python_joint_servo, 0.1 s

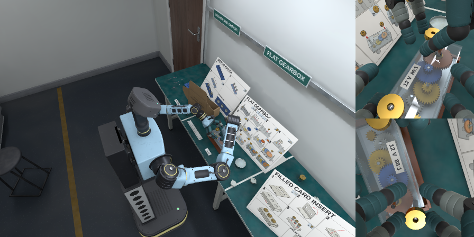R joints 67 15 -59 74 64 -97 66, 554 -49 100, 4 13 -99, 96 -29 0, 12, tips 19 -16 130, 19 12 129, -19 19 131, -19 -18 130. L joints 28 32 -37 103 68 -52 60, 535 23 88, 38 -76 -53, -90 -45 0, 75, tips 19 45 131, 19 -46 131, -19 -40 132, -19 39 132. Torso joints 661. Base. Camera -24 -658 1259, 24 60 -76, 91 -42 -4
right.servo_j([1.165, 0.268, -1.038, 1.289, 1.115, -1.698, 1.151])
right.gripper.move(0.012)
right.move_thumb(0.019, -0.016, 0.130)
right.move_index(0.019, 0.012, 0.129)
right.move_middle(-0.019, 0.019, 0.131)
right.move_ring(-0.019, -0.018, 0.130)
left.servo_j([0.496, 0.552, -0.647, 1.790, 1.191, -0.912, 1.049])
left.gripper.move(0.075)
left.move_thumb(0.019, 0.045, 0.131)
left.move_index(0.019, -0.046, 0.131)
left.move_middle(-0.019, -0.040, 0.132)
left.move_ring(-0.019, 0.039, 0.132)
torso.move(0.661)
base.move(0.000, 0.000, 0.000)

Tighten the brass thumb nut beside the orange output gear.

right.servo_j([1.201, 0.261, -1.074, 1.238, 1.211, -1.726, 0.537])
right.gripper.move(0.026)
right.move_thumb(0.019, -0.021, 0.131)
right.move_index(0.019, 0.021, 0.132)
right.move_middle(-0.019, 0.022, 0.131)
right.move_ring(-0.019, -0.022, 0.131)
left.servo_j([0.489, 0.553, -0.647, 1.799, 1.176, -0.906, 1.065])
left.move_thumb(0.019, 0.046, 0.131)
left.move_middle(-0.019, -0.025, 0.130)
left.move_ring(-0.019, 0.026, 0.131)
